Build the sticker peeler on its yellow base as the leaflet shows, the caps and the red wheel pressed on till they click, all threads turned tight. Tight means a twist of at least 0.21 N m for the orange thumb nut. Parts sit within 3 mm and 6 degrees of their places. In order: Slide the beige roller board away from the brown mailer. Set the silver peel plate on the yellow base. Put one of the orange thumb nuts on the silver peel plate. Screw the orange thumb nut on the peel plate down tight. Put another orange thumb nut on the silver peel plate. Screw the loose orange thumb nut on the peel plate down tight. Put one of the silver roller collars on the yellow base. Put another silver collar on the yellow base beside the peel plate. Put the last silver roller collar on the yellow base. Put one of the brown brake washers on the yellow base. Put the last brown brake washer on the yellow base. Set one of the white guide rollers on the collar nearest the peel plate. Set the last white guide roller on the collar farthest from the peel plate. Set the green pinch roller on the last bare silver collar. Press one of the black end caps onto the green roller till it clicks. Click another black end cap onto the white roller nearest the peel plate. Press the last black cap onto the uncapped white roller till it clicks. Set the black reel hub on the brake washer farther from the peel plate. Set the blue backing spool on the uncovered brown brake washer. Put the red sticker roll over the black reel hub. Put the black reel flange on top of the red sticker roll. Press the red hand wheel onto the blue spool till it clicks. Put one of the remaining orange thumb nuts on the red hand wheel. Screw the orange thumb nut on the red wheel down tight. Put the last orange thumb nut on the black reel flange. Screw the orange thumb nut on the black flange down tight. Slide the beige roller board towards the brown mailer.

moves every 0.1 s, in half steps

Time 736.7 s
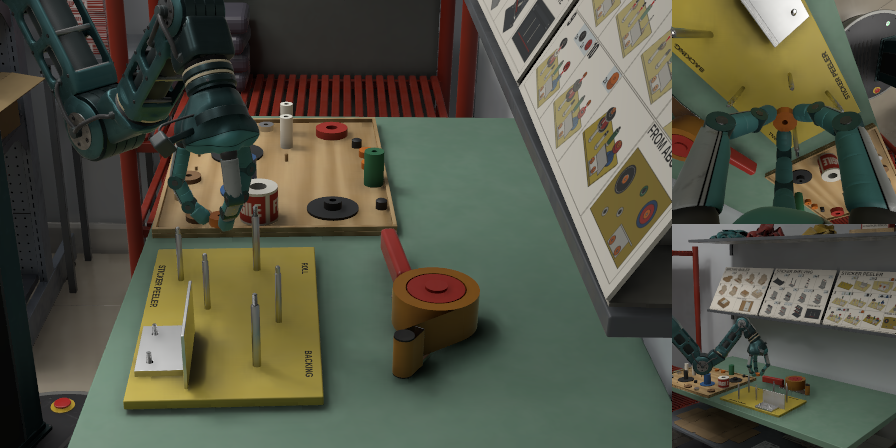C526 R464637531500600500459500591023t500482652i517510652m482510652e423625580

R429510409498520499500
R426516414500520500500
R426526422500518500500
R448556447499514502500
R472584475
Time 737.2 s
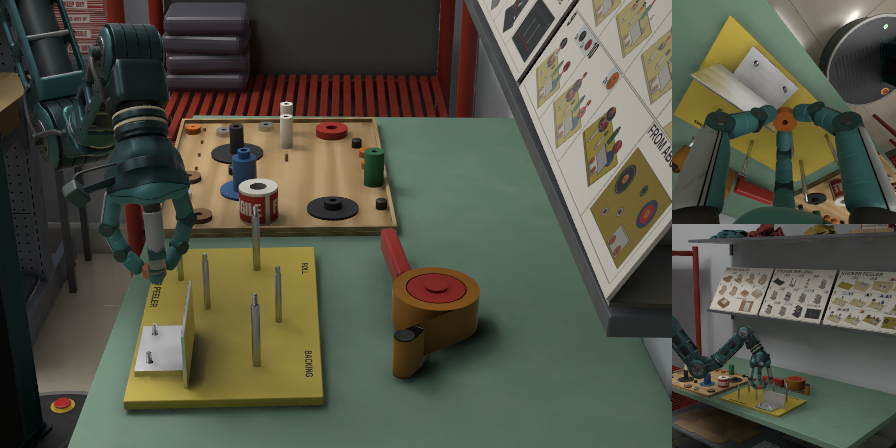C526 R448644513500600501472500596023t500482652i517510652m482510652e413626572

R491586495
R499566502
R502536501
R500514500t500505498i492496497m509495496
hold
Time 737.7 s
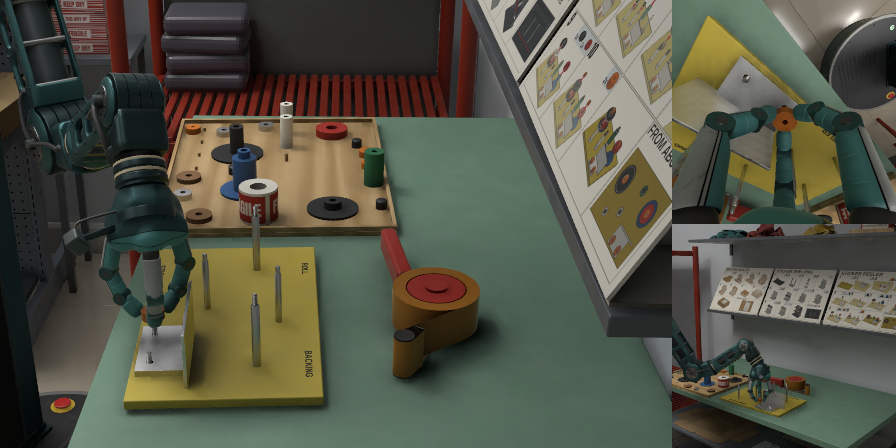C526 R447658512500600500473500596023t500482652i518510652m482510652e409630577

hold
R502508501
R502518501
R500524503
R500522500
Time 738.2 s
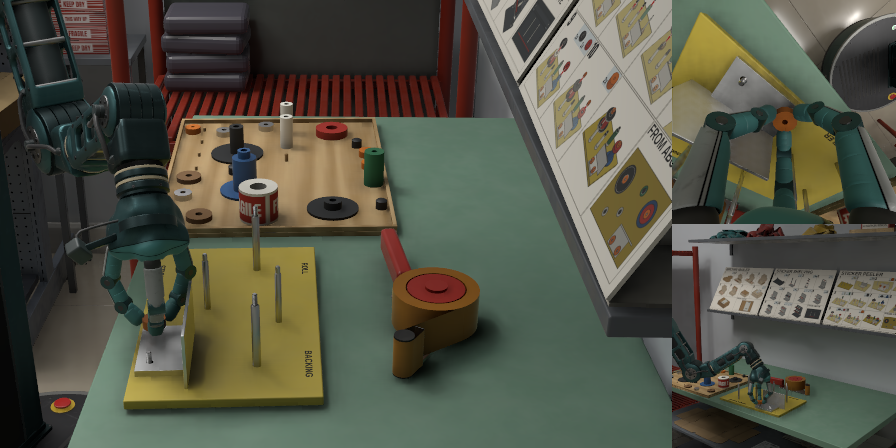C526 R447661512500600500473500596023t500482652i517510652m482510652e408631579

R500514500
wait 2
Rt500504498i494497497m506497497
Rt500501499i498499499m502499499
Rt500499500i501500500m499500500
Rt500499500i501501500m499501500
Rt500498500i502501500m498501500
Rt500498500i502501500m498501500
Rt500497500i503502500m497502500
Rt500497500i502501500m498501500
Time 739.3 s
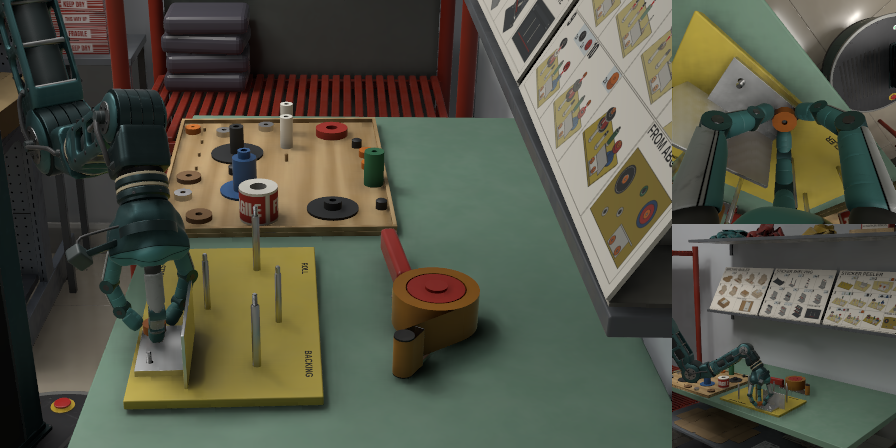C526 R447662512500600500473500596029t500478652i520512652m480512652e408631579

R500500500t500497500
hold
R500500500500500497500
R499502502499500492500
R497502503497502485500
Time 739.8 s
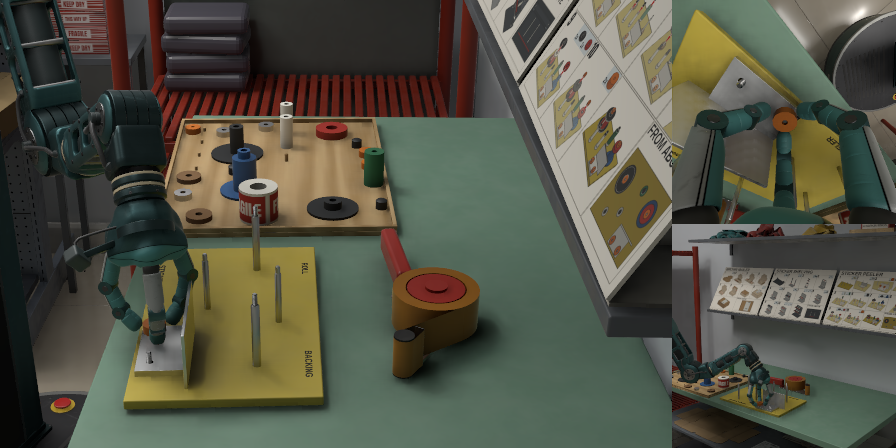C526 R447663512504600499473501596034t500475652i521512652m478513652e407631580

R500504516495502481500
R501504524495500481500
R489504517497500487500
R476502504
R468502508500500500500t500505499
